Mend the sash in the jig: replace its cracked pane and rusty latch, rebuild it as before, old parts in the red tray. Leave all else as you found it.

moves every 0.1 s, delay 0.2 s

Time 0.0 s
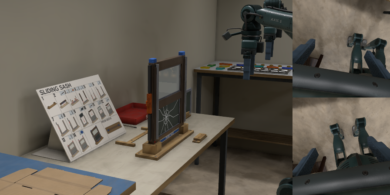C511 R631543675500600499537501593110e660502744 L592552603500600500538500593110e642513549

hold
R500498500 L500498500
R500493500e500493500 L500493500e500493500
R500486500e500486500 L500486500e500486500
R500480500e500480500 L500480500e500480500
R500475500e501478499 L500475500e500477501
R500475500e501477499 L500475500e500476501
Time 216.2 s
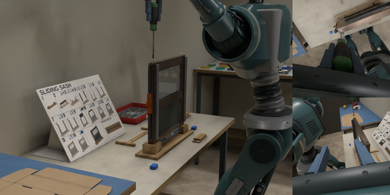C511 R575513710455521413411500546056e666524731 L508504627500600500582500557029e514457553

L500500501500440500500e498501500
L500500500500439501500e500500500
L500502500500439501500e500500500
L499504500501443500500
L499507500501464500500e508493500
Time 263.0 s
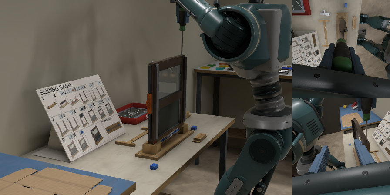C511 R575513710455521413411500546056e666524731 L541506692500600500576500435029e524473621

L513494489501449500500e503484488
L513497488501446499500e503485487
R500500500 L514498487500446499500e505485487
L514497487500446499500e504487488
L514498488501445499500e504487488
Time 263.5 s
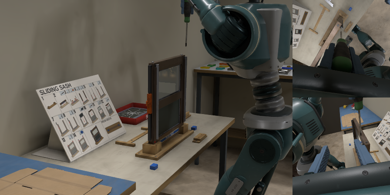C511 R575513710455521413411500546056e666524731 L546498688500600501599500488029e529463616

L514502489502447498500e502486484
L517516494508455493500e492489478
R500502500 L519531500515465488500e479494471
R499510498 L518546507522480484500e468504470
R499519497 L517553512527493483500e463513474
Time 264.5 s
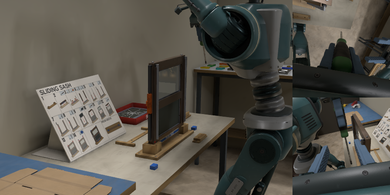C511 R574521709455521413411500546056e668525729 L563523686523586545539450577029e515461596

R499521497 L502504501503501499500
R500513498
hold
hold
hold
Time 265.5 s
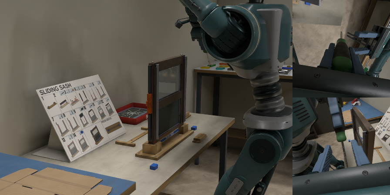C511 R570535701455521413411500546044e668524730 L566532688531574559534433566029e514461596

R491503484
R495502491
hold
hold
R501500501500500500460
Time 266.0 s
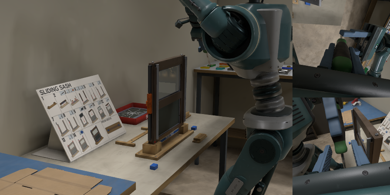C511 R565537692455521413411500546044e664521733 L566532688531574559534433566029e514461596

R500500500500500500460
R500500500500500500460
R500500500500500500466
hold
hold
hold
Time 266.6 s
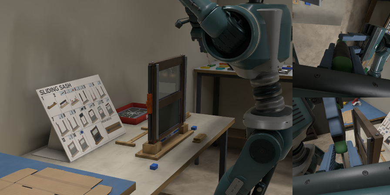C511 R565537691455521413411500546025e664521733 L566532688531574559534433566029e514461596

hold
L500500500500500500521
hold
hold
hold
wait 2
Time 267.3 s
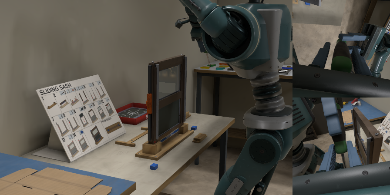C511 R565537692455521413411500546025e664521733 L566532688531574559534433566050e514461596

L498494494
L493482486
R502505505 L486471475500501501490
R507515514e504506496 L481465464499504503500
R510522524504504495500 L476471455498509509500e480509449
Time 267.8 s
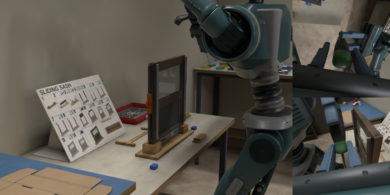C511 R565537692455521413411500546025e664521733 L565529686531574559534433566050e512461592

R510524533510509488500 L471483448497516516500e482513450
R507520537514515482500 L468495443496523520500e484517453
R504514535517519480500 L467502441494527522500e487520456
R502510534518522479500 L466504441493529522500e491520459
R501508534518524479500 L466504441492530521500e495520460
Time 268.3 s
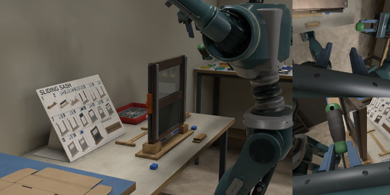C511 R569547707448542426421508560025e669523728 L550517659526583549565447555040e503467567

R496508535517526481500 L466503441492531519500e498520461
R488509534517527482500 L466503441491532518500e500520462
R475511532515529485500 L465504441490532516500e502520464
R459514529512530488500 L465504441489532515500e505519465
R447515523508528492500 L465508442489532513500e507521466
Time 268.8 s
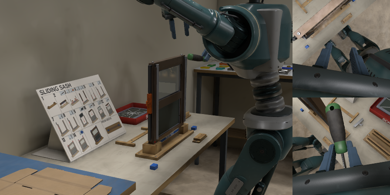C511 R566552725445578470459506591025e671520727 L532519628514595527597482513040e500478545

R441516516504524496500 L466515444488532511500
R439516511502521499500 L469527450489528509500
R438516509501519500500 L475540459491522506500
R438516508500518501500 L481552470494514504500
R439517508500517501500e430493508 L487560482496507502500
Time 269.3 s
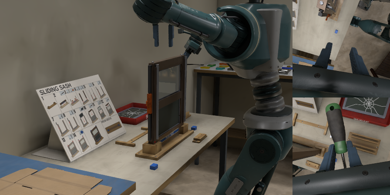C511 R538560734448585502503500600025e644512744 L515527600502600505593500463040e504490527

R439518506501516501500 L492563490498503501500e506523486
R440520504501514501500 L494563494
R444523500501512502500 L495561495
R449525497501509502500 L496559495
R453525494500506501500 L496549496
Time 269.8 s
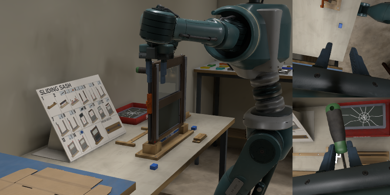C511 R506569737449585517531500595025e608509747 L509559593500600500589500454040e507505518

R455527491500503500500 L497535497
R456529489500502500500 L498520498
R457530488 L499508499
R458530488
R459529487
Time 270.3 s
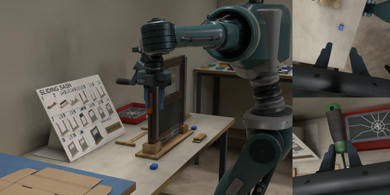C511 R481583732450584521539500592025e582517739 L507578591500600500589500454040e508512517

R465526489
R473519492
R484511496
R493505498
Re499497498
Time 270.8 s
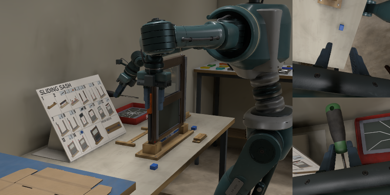C511 R464595727450584521539500592025e563527723 L507578591500600500589500454040e508512517

hold
hold
hold
R500501501 L500502500
R500506501e500507500 L500507500e499504501
R500513500e501514501 L500514500e499511501
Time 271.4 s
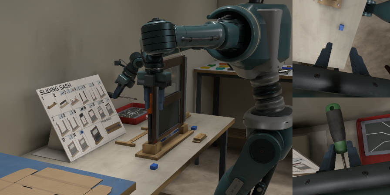C511 R463597726450584521539500592025e561527721 L507578591500600500589500454040e508512517

R500521500e501520501 L500520500e500520500
R500525500e500524500 L501525500500501500500e500525500
R500529500e500527499 L501529500e499527501
R500528500e500526499 L500528500e499525501
R500525500e500524500 L499525500e500524500
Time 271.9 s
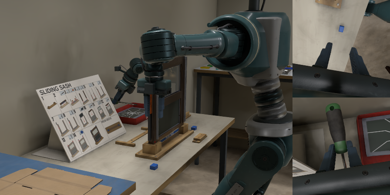C511 R463604726450584521539500592025e561535721 L507585591500600500589500454040e508520517

R500523499e500524500 L500524500e500524500
R500522499e501524500 L500523500e500524500
R500521500e501521500 L500521500e500521500
R500519501e500519501 L500519500e500519500
R500520500e500520501 L500521500e500521500
